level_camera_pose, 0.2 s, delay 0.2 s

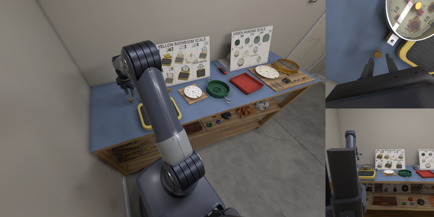R -211 585 575, 1 100 0, 92 -1 -38, 36. Base. Camera 675, 0 79 61, 100 0 0
R447646394501600500592499462036 B500500500

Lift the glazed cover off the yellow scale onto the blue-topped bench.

R459640397501600499544499410036
